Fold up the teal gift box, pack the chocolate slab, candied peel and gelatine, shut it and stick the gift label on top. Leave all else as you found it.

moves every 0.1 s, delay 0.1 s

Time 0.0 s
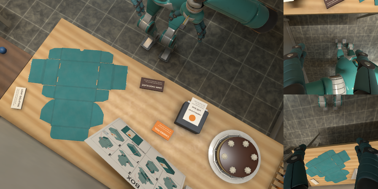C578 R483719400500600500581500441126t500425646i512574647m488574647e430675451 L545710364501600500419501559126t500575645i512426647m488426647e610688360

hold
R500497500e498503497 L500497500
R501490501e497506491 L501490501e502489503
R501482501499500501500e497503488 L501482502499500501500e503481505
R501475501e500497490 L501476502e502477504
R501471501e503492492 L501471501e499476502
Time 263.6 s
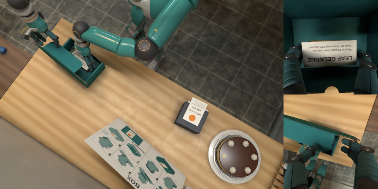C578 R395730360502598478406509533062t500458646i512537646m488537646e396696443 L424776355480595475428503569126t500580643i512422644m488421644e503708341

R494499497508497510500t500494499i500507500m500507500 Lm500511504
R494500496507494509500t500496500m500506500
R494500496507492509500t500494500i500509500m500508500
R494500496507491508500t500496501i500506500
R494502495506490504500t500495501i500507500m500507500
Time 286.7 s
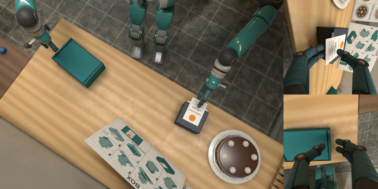C578 R392746362497600496422500563025t500478646i512520647m488520647e382703436 L567759296463562430471421446030t500524645i512477647m488477646e634712395

hold
Lt500496500i500504500m500504500
Lt500495500i500505500
Li500505500m500505500
Lt500495500i500505500m500505500
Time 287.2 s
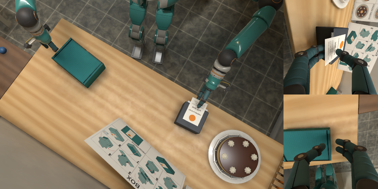C578 R392746362497600496422500563025t500478646i512520647m488520647e382703436 L567759296464562430471421446021t500520645i512482647m488481646e634712395

Lt500495500i500505500m500505500
Li500505500m500505500
Lt500495500i500505500m500505500
Lt500495500i500505500m500505500
Li500505500m500505500
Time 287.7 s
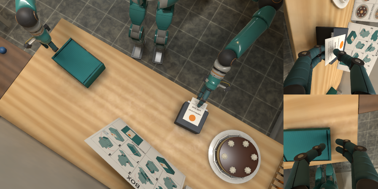C578 R392746362497600496422500563025t500478646i512520647m488520647e382703436 L567759296464562430471421446008t500513645i512488647m488488647e634712395

Lt500495500i500505500m500505500
Lt500495500i500505500m500505500
Li500505500m500505500
L500498500t500499499i500502499m500501499
L499491498t500494497i500504498m500505498
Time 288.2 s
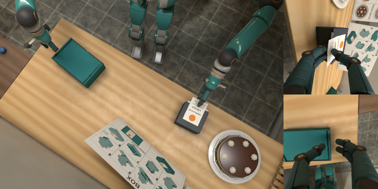C578 R392746362497600496422500563025t500478646i512520647m488520647e382703436 L567759296464562430471421446000t500509646i512493647m488493647e635712395

L498483497t500489494i500507496m500507496
L499477497i500509496m500508496
L498475497t500490495
L498472497i500509496m500508497
L496466496t500490495
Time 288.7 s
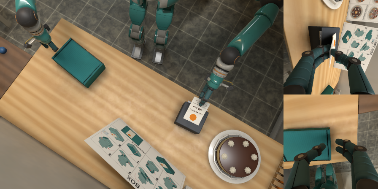C578 R392746362497600496422500563025t500478646i512520647m488520647e382703436 L566747295464562430471421446000t500507644i512494646m488494646e634707393

L489466499
L479470504500501500500
L465483511501502500500e490496488
L455495517501502500500
L451501520500502500500
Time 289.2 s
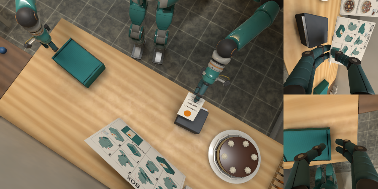C578 R392746362497600496422500563025t500478646i512520647m488520647e382703436 L552735299462562431470422445000t500507644i512494646m488494646e630704388

L451502520500502500500
L452502521500502500500
L451502521500502500500
L451503520501502500500e471509480
L451502520501502500500e468507480
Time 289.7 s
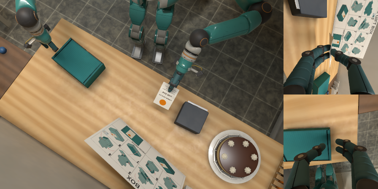C578 R392746362497600496422500563025t500478646i512520647m488520647e382703436 L525736310460562433468422447000t500507644i512494646m488494646e617711378

L451502520501502500500e466508481
L451502521500503500500
L451502521500503499500
L452502520
L452502520501502500500
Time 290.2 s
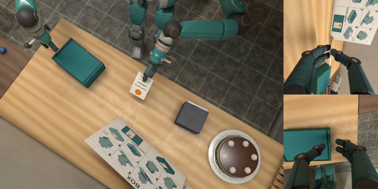C578 R392746362497600496422500563025t500478646i512520647m488520647e382703436 L499737322458563435465422448000t500507644i512494646m488494646e596715369

L452503520
L451502520500502500500e455501492
L451502520500502500500
L452501520500502500500
L452503521501503500500
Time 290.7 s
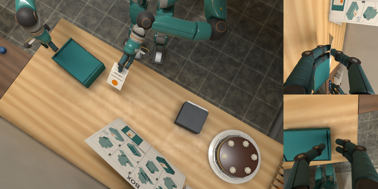C578 R392746362497600496422500563025t500478646i512520647m488520647e382703436 L472738333455563437463423448000t500507644i512494646m488494646e571717366

L452502521
L452502520500502500500
L451502520500502500500
L451502520500502500500
L452501520500502500500
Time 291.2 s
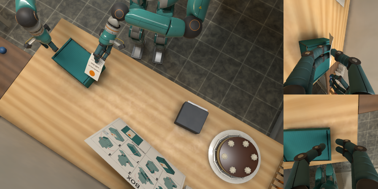C578 R392746362497600496422500563025t500478646i512520647m488520647e382703436 L446739344453564439461423449000t500507644i512494646m488494646e546716370

L452502521500503500500e456490515
L452502521500503500500e457480516
L455502519500502500500e460481518
L472500512
hold
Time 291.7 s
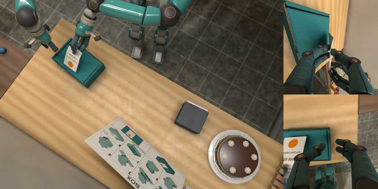C578 R392746362497600496422500563025t500478646i512520647m488520647e382703436 L423741355452564441459423451000t500507644i512494646m488494646e525709379

hold
hold
L500500500
hold
hold
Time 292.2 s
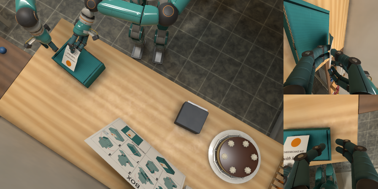C578 R392746362497600496422500563025t500478646i512520647m488520647e382703436 L423740355451564441459423451000t500507644i512494646m488494646e525709379

L499500500
hold
hold
hold
L494508505e495497503
L489515509e490496507
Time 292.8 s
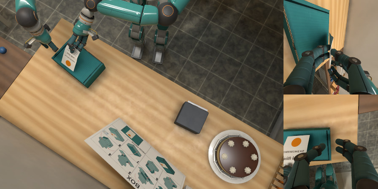C578 R392746362497600496422500563025t500478646i512520647m488520647e382703436 L422740355451564441459423451000t500507644i512494646m488494646e524708380

L493516508e493500505
L500515506
L503515504
R503500497 L503513503
R514504486 L502508503m500509496
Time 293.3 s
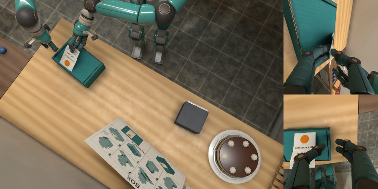C578 R392746362497600496422500563025t500478646i512520647m488520647e382703436 L420749358451564440459423451000t500507644i512494646m488494646e523711381

R527510475
R534513469500501500500
R533513469
R524515478
R513517488
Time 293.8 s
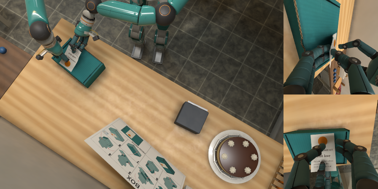C578 R406752348497600496423500564025t500478646i512520647m488520647e392708421 L421750359451564441459423451000t500507644i512494646m488495646e523711381

R505518495 L499500500
R501517498
R500510500
Ri500501500
hold
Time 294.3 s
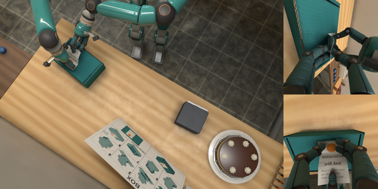C578 R408757346497600495423500564025t500478645i512520646m488520646e393710420 L421750359451564441459423451000t500507644i512494646m488494646e523711382

Rm500502501
Ri500501500
hold
Ri500502501 L500499499
Rm500502501
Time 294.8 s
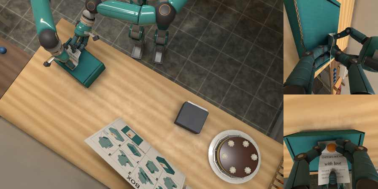C578 R408758346497600496423500564025t500478645i512521646m488520646e393710420 L421750359451564441459423451000t500507644i512494646m488494646e523711381

hold
Li500507497
hold
Rm500502502 L500499499
Rt500499501 Lt500495498i500504499m500505498
Rm500503502 Lt500501500i500501500m500501500
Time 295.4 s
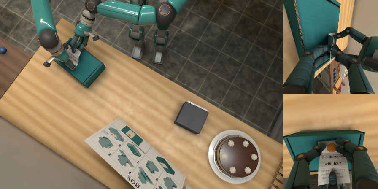C578 R408758346497600496423500564025t500478645i512521646m488520646e393710420 L421750359451564441459423451000t500507644i512494646m488494646e523711381

Lt500502500i500499500m500498500
Rt500498500i500502501 Lt500503500i500497500m500497500
Lt500503500i500496500m500495500
Lt500505500i500493500m500492500
Lt500505501i500494500m500491501
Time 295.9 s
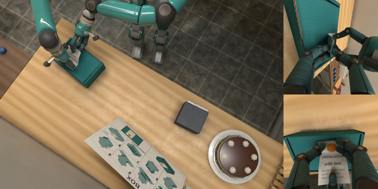C578 R408757346497600496423500564026t500477645i512521647m488520646e393710420 L421750359451564441459423451003t500511645i512490647m488491646e523711381

Rm500504502 Lm500492501
Ri500503501 Lt500503501m500494501
Lm500495500
Lm500497500
hold
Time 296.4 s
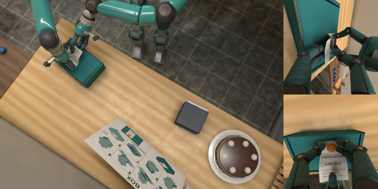C578 R408757346497600496423500564026t500477645i512521647m488520646e394710420 L421750359451564441459423451015t500516646i512484647m488483646e523711381

Rt500500501 L501501500
L503503503i500501500m500502501
Rm500505502 L505504506i500501500m500503500
L506504507e504498497
Rt500500499 L506504508e504494496
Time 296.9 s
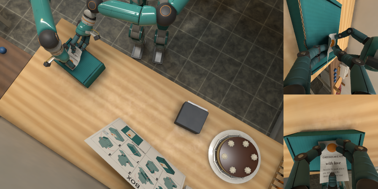C578 R408757346497600496423500564026t500478646i512521647m488521647e393710420 L423751361451564441459423451015t500516646i512485647m488483647e524711380

R499507501 L506504509e504494496
L508504510e505497496
L509501511
L510500513
L511500514
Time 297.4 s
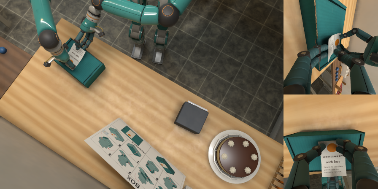C578 R408757346497600496423500564026t500478645i512521647m488521646e394710420 L428752367451564441459423451014t500516646i512485647m488484647e527710378

L509500510
L503500505
hold
hold
hold
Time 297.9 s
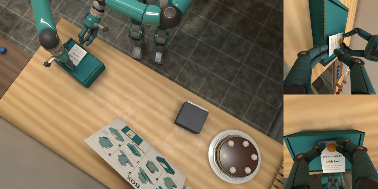C578 R408757346497600496423500564026t500478645i512521647m488521646e394710420 L430752370451564440459423451014t500516646i512485647m488484647e528710378

Rm500505502
hold
L499502499
hold
hold
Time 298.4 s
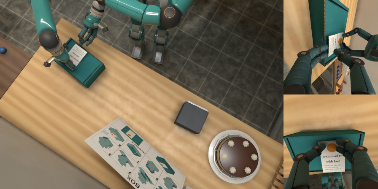C578 R408757346496600496423500564026t500478645i512521647m488521646e394710420 L430753370451564440459423451014t500516646i512485647m488484647e528711378

hold
R499506501 L506516508
R499505501 L511532514
R499504501 L506536507501500500500e501508501
R500504502 L498530497e496500502
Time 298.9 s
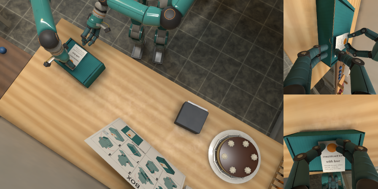C578 R408757346497600496423500564026t500478645i512521647m488521646e394710420 L433761374451564441459423451014t500516646i512485647m488484647e529715378

R506505509 L496517495e497500502
R512505517m500505502
R515505522i500501500 L500501500
R516506522
R516506521i500498500
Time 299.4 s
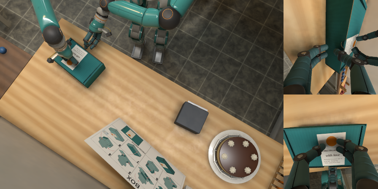C578 R414758352496600495423500564028t500478645i512523647m488522647e390711424 L432767372451564441459423450014t500516646i512485647m488484647e528715379

R515506521i500498500
R515506522
R515505521
R510505514m500503501 L500500500
R504504506
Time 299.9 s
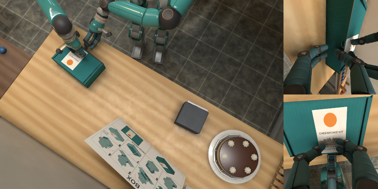C578 R422758362496600495423500564027t500478645i512521647m488522647e388712429 L432768372451564441459423450014t500516646i512485647m488484647e528715379

R501498502
R500488501 L502498500t500504500i500496500m500497500
R498470501m500501500e498478498 L514486502t500512500i500488500m500488500
R495457504t500495500i500505499m500502499e495466500 L528474502t500520500i500480500m500480500
R487459514t500487501i500513500m500510499e489462513 L535468492t500519500i500480500m500480500
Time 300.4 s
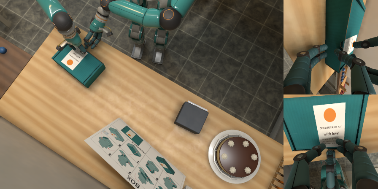C578 R421749363497600495423501564028t500478645i512521647m488524648e386704429 L436763373451564441459423451027t500523646i512479647m488479647e533712375

R479470525501500500500t500484500i500517499m500514499e484467527 L535468482m500487500
R472477533i500513500e482473538 L534465477
R469484536t500493500 L534466477
R469486537 L534466476
R472486535 L532468478
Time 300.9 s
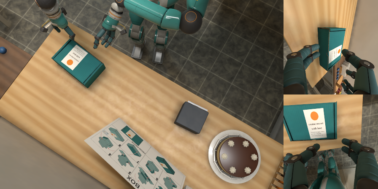C578 R409735379497600496423500564059t500461645i512537647m488538647e378689449 L455744362451564441459423450059t500538646i512462647m488463647e554700365

R482492522 L520481486
L507494495
R499501499
hold
hold
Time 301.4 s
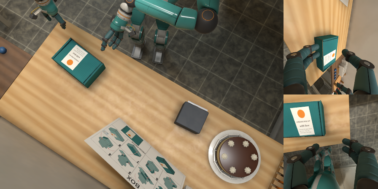C578 R402732386497600496423500564060t500461646i512538647m488538647e377686456 L462737357451565441459424450059t500538646i512462647m488463647e560697364

hold
hold
hold
hold
hold
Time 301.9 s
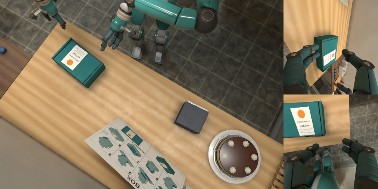C578 R403731386497600496423500564060t500461646i512538647m488538647e377686456 L462737357451564441459424450059t500538646i512462647m488463647e560697364

hold
hold
hold
hold
hold
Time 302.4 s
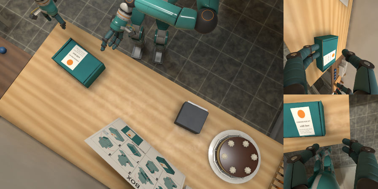C578 R403731386497600496423500564060t500461646i512538647m488538647e377686456 L462737357451564441459424450059t500538646i512462647m488463647e560697364

done
